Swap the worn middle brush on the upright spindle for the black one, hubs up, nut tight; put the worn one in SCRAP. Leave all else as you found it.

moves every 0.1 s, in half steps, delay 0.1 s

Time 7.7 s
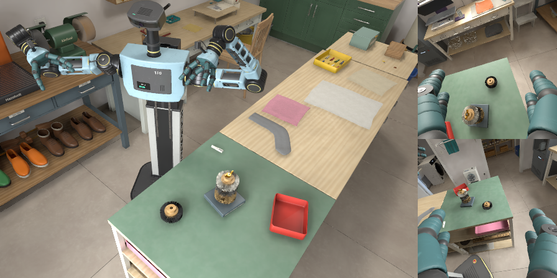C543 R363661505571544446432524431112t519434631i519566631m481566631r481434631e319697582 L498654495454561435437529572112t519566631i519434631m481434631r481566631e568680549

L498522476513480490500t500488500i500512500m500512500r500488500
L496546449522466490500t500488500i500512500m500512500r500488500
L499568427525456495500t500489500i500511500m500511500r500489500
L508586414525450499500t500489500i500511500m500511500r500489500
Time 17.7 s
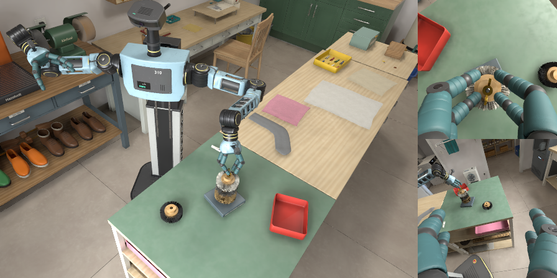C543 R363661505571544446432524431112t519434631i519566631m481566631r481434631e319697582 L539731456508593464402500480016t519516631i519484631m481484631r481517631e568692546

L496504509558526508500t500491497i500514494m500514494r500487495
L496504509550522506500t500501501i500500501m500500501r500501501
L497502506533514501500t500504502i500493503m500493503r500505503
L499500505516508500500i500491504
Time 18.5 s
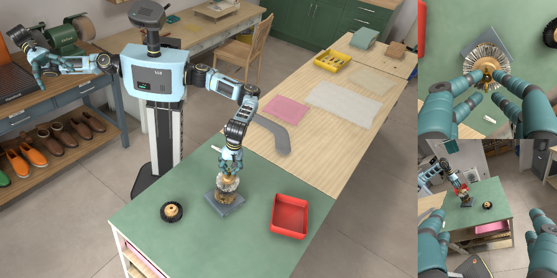C543 R363661505571544446432524431112t519434631i519566631m481566631r481434631e319697583 L538733458500600500400500498012t519514631i519486631m481486631r481514631e559691531

hold
hold
L501502502
hold
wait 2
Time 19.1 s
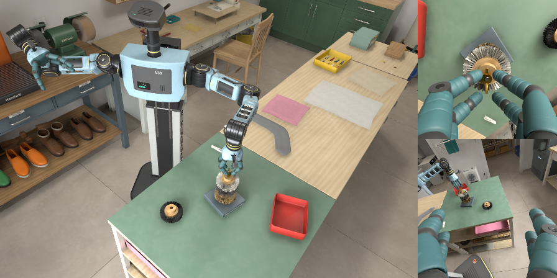C543 R363661505571544446432524431112t519434631i519566631m481566631r481434631e319697583 L538733458500600500400500498013t519515631i519486631m481485631r481515631e559691531

L503516501t500495500i500505500m500504500r500495500
L503530501
L503532501t500495500i500505500m500504500r500495500
L501520502t500495500i500505500m500504500r500495500
L499508503t500495500i500505500m500504500r500495500
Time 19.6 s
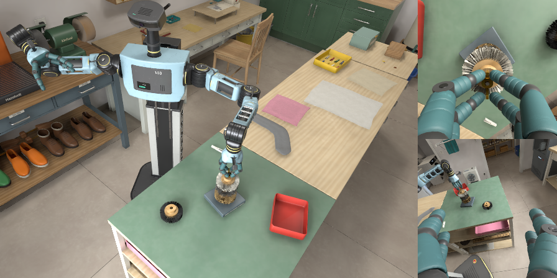C543 R363661505571544446432524431112t519434631i519566631m481566631r481434631e319697583 L538737458500600500400500497004t519510631i519490631m481489631r481510631e559692531

Lt500501500i500501500m500504500r500500499
Lt500497498i500506497m500504498r500496498
Lt500492496i500514493m500511494r500488494
L501500502t500486493i500520489m500518490r500480490
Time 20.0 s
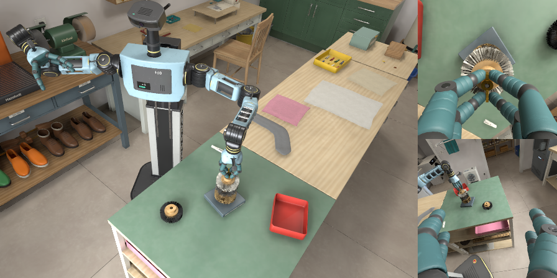C543 R363661506571544446432524431112t519434631i519566631m481566631r481434631e319697583 L538738458500600499400500497001t519509631i519491632m481491631r481509631e559692531

L501496502t500486493i500521489m500519490r500479489
L501494502
L501492502t500487494r500481490
hold
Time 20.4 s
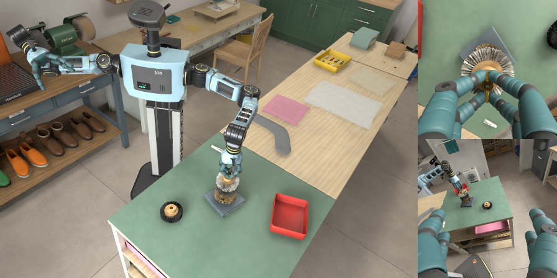C543 R363661505571544446432524431112t519434631i519566631m481566631r481434631e319697583 L538737457500600500400500498000t519507630i519492631m481492630r481507630e559692531

hold
L499496503
hold
hold
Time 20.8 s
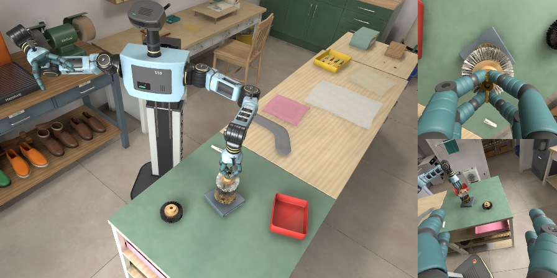C543 R363661505571544446432524431112t519434631i519566631m481566631r481434631e319697583 L538737458500600500400500498000t519507630i519492631m481492630r481507630e559692531

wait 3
L502498503
hold
hold
L499498503
hold
hold
L502480503
L507466508500498500500
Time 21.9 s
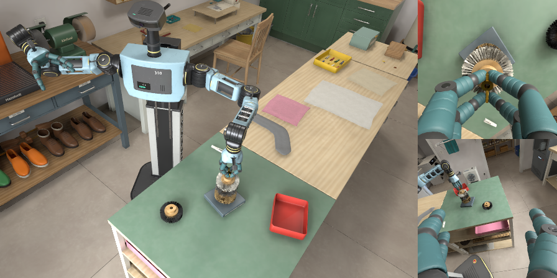C543 R363661505571544446432524431112t519434631i519566631m481566631r481434631e319697583 L538736458500600500400500498000t519507630i519492631m481492630r481507630e559692531

L523466516
L545484529500496500500
L569514543500496500500
L586542552500494500500
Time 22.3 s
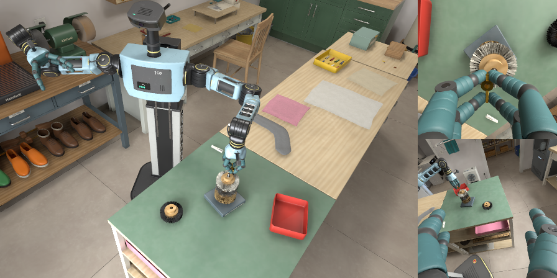C543 R363661505571544446432524431112t519434631i519566631m481566631r481434631e319697583 L542732460500600499400500496000t519507630i519492631m481492630r481507630e561691533

L593564557502494499500
L593576557502494499500
L587586553502494499500
L580592550500494500500
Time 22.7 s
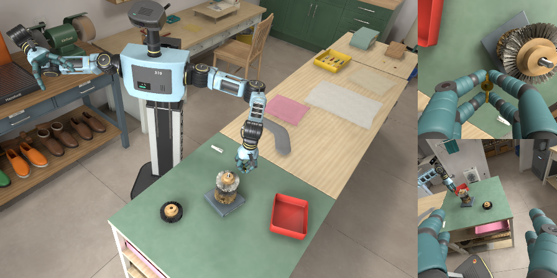C543 R364661505571544446432524431112t519434631i519566631m481566631r481434631e319697583 L558743469500600500400500493000t519507630i519492631m481492630r481507630e567693544

L574598547500494500500
L569602543500494500500
L562610538500494500500
L551612532500494500500
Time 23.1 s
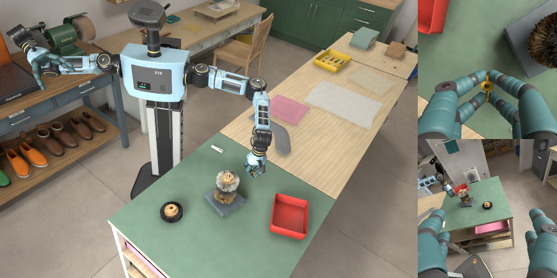C543 R364661505571544446432524431112t519434631i519566631m481566631r481434631e319697583 L569758476500600500401500490000t519507630i519492631m481492630r481507630e570694552

L537606524
L523592516499496498500
L511568510
L503546505
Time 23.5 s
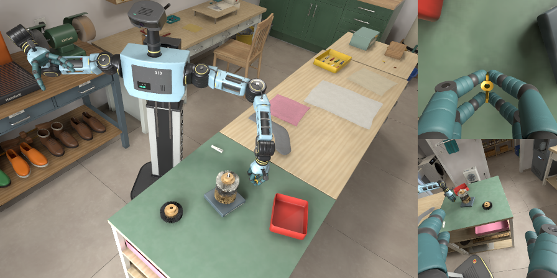C543 R364661505571544446432524431112t519434631i519566631m481566631r481434631e319697583 L576776480499600501401499487000t519507630i519492631m481492630r481507630e570696552

L499524503
hold
hold
Li500518490
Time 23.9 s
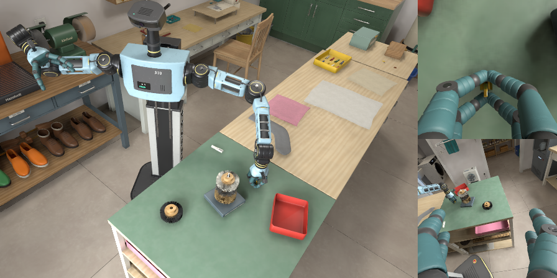C543 R363661505571544446432524431112t519434631i519566631m481566631r481434631e319697583 L577782481500600500401500486000t519505630i519495630m481495629r481505630e570698551

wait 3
Li500517490m500515492
Lt500490494m500515491r500484490
Li500516490
Lt500494496i500512493m500510494r500489493
Li500511493
Lt500497498i500507495m500506496r500493496
L501498502t500505500i500497499m500496499r500504499
Lt500513502i500487502m500487502r500513502
Lt500514502i500485502m500486502r500515502
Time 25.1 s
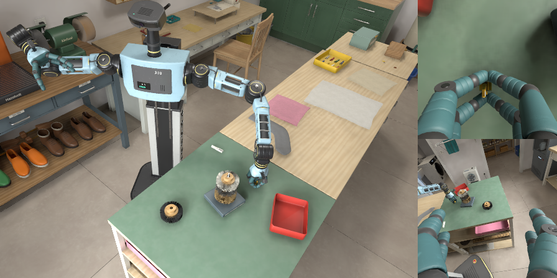C543 R364661505571544446432524431112t519434631i519566631m481566631r481434631e319697583 L577782481500600500401500486000t519507629i519494629m481493628r481506629e570698551

Lt500509501i500489502m500490502r500511502
Lt500503501i500495501r500505501
Lt500499501i500499501m500499501r500501501
Lt500499500i500501500m500501500
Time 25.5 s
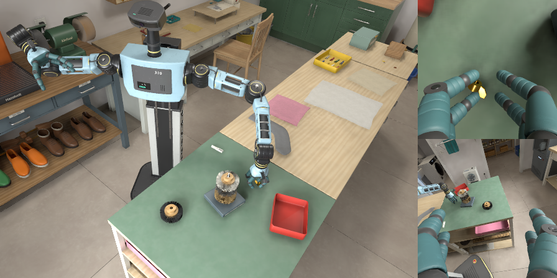C543 R364661505571544446432524431112t519434631i519566631m481566631r481434631e319697583 L577782481500600500401500486023t519520631i519481631m481481630r481519631e570698551

Lt500501500i500498500m500498501r500502500
L499488503497498499500t500512500i500488500m500488501r500512500
L499470503496496500500m500489500r500511500
L499458503487488498500t500508500
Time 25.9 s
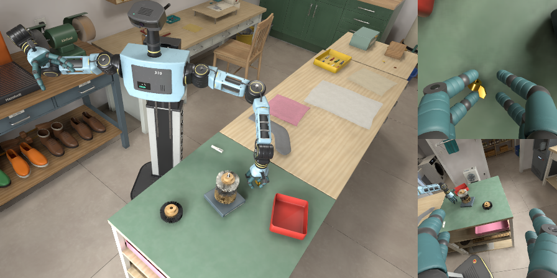C543 R364661505571545446432524431112t519434631i519566631m481566631r481434631e319697583 L577782481500600500401500486029t519523631i519478631m481478631r481522631e570698551

L500456504479480496500i500497500
L502460503471472494500m500499500r500501500
L505464504468468493500
L509466504467466491500
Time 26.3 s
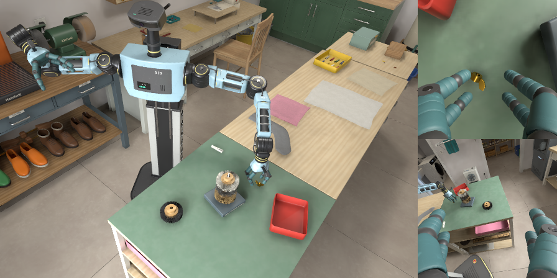C543 R364661505571544446432524431112t519434631i519566631m481566631r481434631e319697583 L577775481503599490403500476045t519530631i519470631m481470631r481530631e572694558

L514470504468466489500
L517476502469466486500
L523484500468466484500
L524498502469466483500
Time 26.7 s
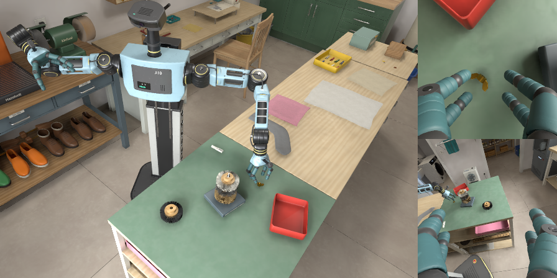C543 R364661505571544446432524431112t519434631i519566631m481566631r481434631e319697583 L580770481513595473410500457045t519530631i519470631m481470631r481530631e573691567

L523512503471466482500
L515520503475470485500
L507520500480476486500
L501514502487486489500
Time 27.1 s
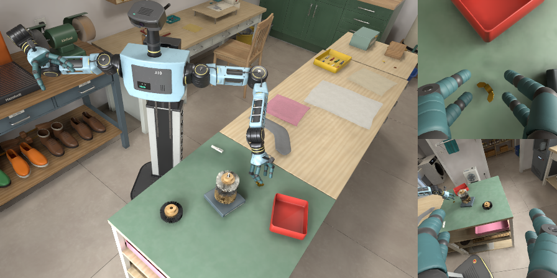C543 R364661505571544446432524431112t519434631i519566631m481566631r481434631e319697583 L584771480529588462420500440045t519530631i519470631m481470631r481530631e573689570

hold
L499502503496498498500
hold
hold
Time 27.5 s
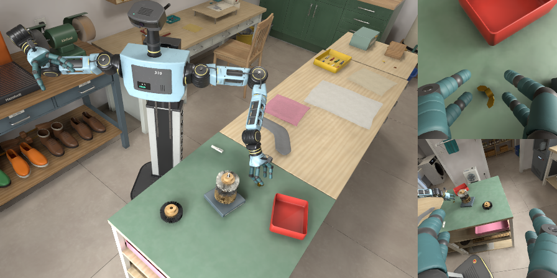C543 R364661505571544446432524431112t519434631i519566631m481566631r481434631e319697583 L584773480535584459424500435045t519530631i519470631m481470631r481530631e573690570

L502498503
L514498508
L526500513500502500500
L531508517
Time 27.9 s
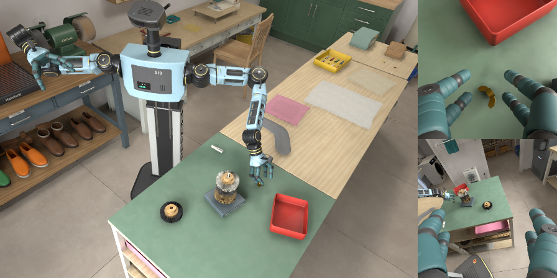C543 R364661505571544446432524431112t519434631i519566631m481566631r481434631e319697583 L585773481535584458424500435045t519530631i519470631m481470631r481530631e573690570

L527514514
L518512510500502500500
hold
hold
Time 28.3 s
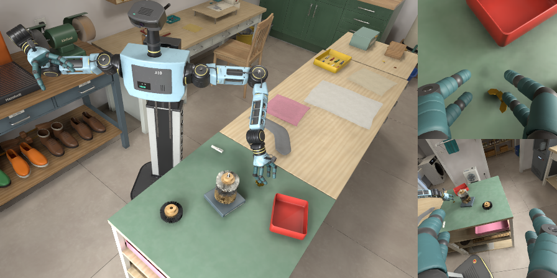C543 R364661505571544446432524431112t519434631i519566631m481566631r481434631e319697583 L589775483535584458423500436045t519530631i519470631m481470631r481530631e573689571

hold
L499504503
L500510504
L499514503
L501512502
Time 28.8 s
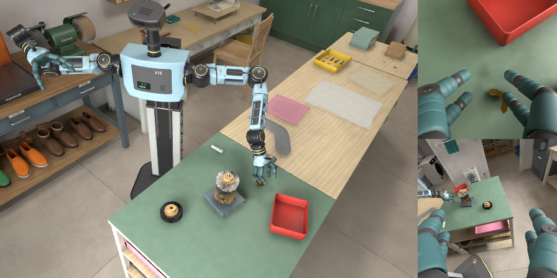C543 R364661505571544446432524431112t519434631i519566631m481566631r481434631e319697583 L590775483535584458423500436045t519530631i519470631m481470631r481530631e573689571

hold
L499504503
hold
hold
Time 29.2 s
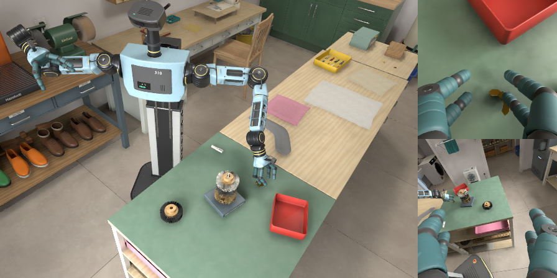C543 R364661505571544446432524431112t519434631i519566631m481566631r481434631e319697583 L590777483535584458423500436045t519530631i519470631m481470631r481530631e573690570

hold
L500500500
L500502500
hold
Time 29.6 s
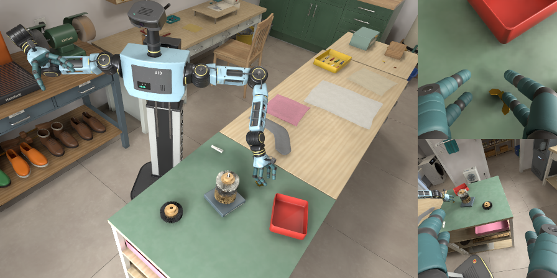C543 R364661505571544446432524431112t519434631i519566631m481566631r481434631e319697583 L590777483535584458423500436045t519530631i519470631m481470631r481530631e573690570

hold
hold
L500500500
L498502497
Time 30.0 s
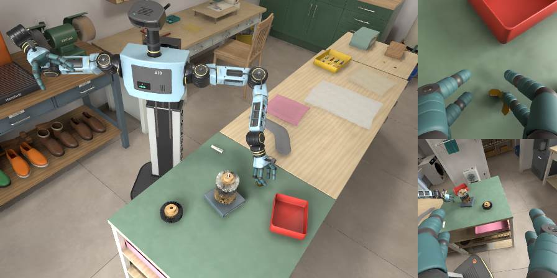C543 R363661505571544446432524431112t519434631i519566631m481566631r481434631e319697583 L590778483535584458423500436045t519530631i519470631m481470631r481530631e573690570

L499502494
L498502492
L498500492r500501500
L498500492
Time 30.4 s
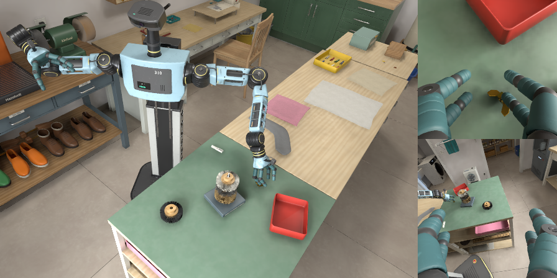C543 R363661505571544446432524431112t519434631i519566631m481566631r481434631e319697583 L589778482535584458423500436045t519530631i519470631m481470631r481529631e573690569

L498500492
L498502492
L496502493
L496502493
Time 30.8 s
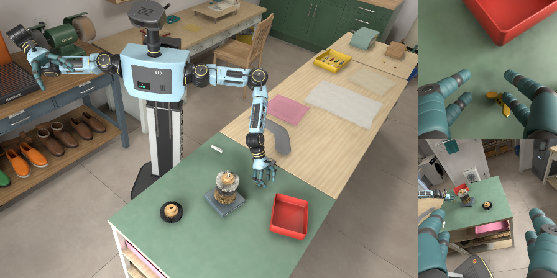C543 R364661505571544446432524431112t519434631i519566631m481566631r481434631e319697583 L589778480535584458423500436045t519530631i519470631m481470631r481530631e573691568

L498502492
L498502492
L497494488
L495484487
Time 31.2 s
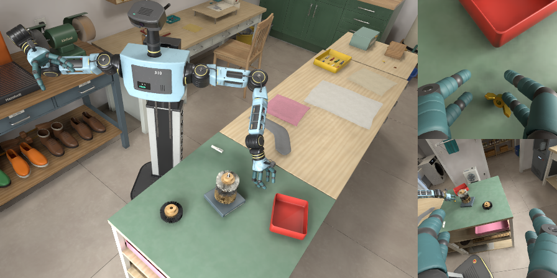C543 R364661505571544446432524431112t519434631i519566631m481566631r481434631e319697583 L588778479535584458423500436045t519530631i519470631m481470631r481530631e573692566

L496468489
L496460493
L494466497
L488482500
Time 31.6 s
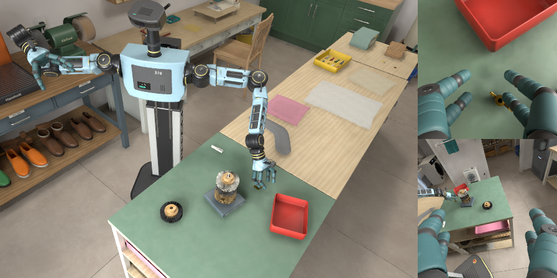C543 R364661505571545446432524431112t519434631i519566631m481566631r481434631e319697583 L588775476535584458423500436045t519530631i519470631m481470631r481530631e573691566

L483494498
L480500498
L480500498
L483500498
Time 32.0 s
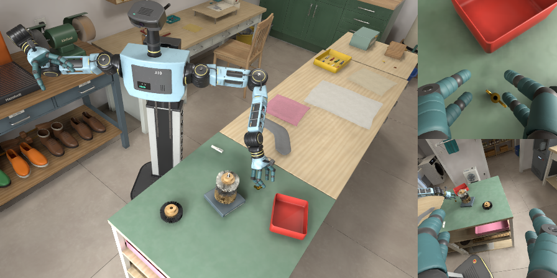C543 R364661505571545446432524431112t519434631i519566631m481566631r481434631e319697583 L585772476535584458423500436045t519530631i519470631m481470631r481530631e573691567

L488500500
hold
hold
hold
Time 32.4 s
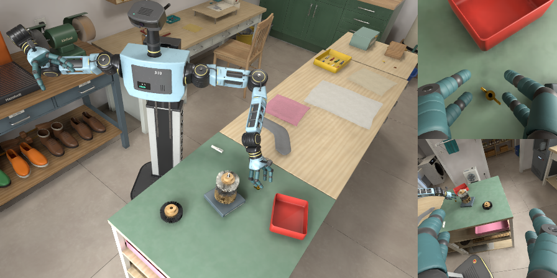C543 R364661505571544446432524431112t519434631i519566631m481566631r481434631e319697583 L583773475535584458423500436045t519530631i519470631m481470631r481530631e573691566

L498476501500504500500t500506500i500494500m500494500r500506500
L496450500500506500500t500509500i500491500m500491500r500509500
L488414495500512500500t500507500e504492530
L477392493500516500500
L463382485498520501500
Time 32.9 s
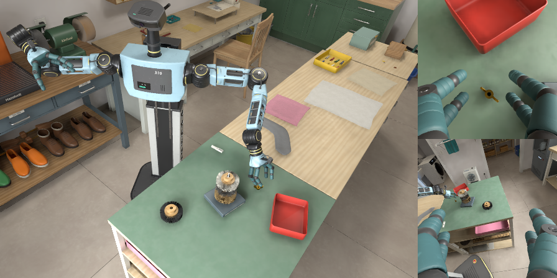C543 R364661505571545446432524431112t519434631i519566631m481566631r481434631e319697583 L582766475534584457421500439059t519538631i519463631m481463631r481537631e573690569

L449382481498520501500
L434388471499520498500
L422398467499520498500
L411410459500520500500
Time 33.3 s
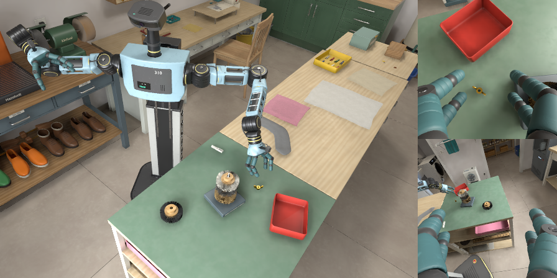C543 R364661506571544446432524431112t519434631i519566631m481566631r481434631e319697583 L576749472529584453415500447061t519539631i519461631m481461631r481539631e573689572

L400424456498520501500
L393440452498520501500
L387460450497522499500
L390486451500520500500
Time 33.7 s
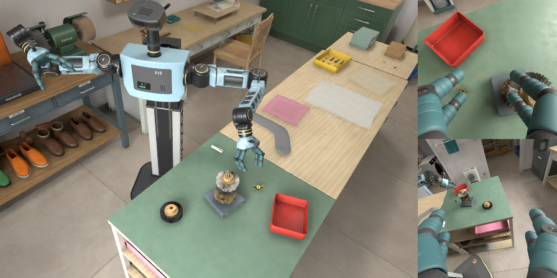C543 R364661505571544446432524431112t519434631i519566631m481566631r481434631e319697583 L559733464523583449409500459061t519539631i519461631m481461631r481539631e573690563

L398512456500520500500
L426534469498516501500
L456544484498512501500
L481534495
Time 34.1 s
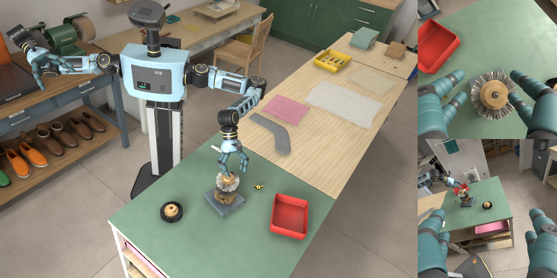C543 R363661505571545446432524431112t519434631i519566631m481566631r481434631e319697583 L541733455517583447405500469061t519539631i519461631m481461631r481539631e570693551

hold
hold
hold
hold
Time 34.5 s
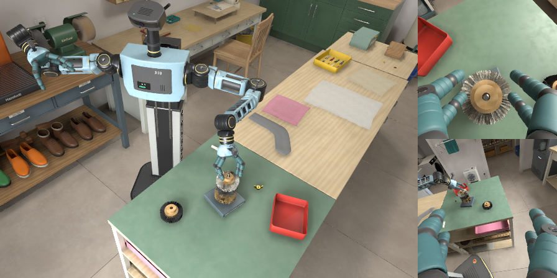C543 R364661505571544446432524431112t519434631i519566631m481566631r481434631e319697583 L539737455515583446404500472061t519539631i519461631m481461631r481539631e569694550

L504510502t500488500i500512500m500512500r500488500
L505518504
L505524504t500488500i500512500m500512500r500488500
L502520503t500487500i500513500m500512500r500488500
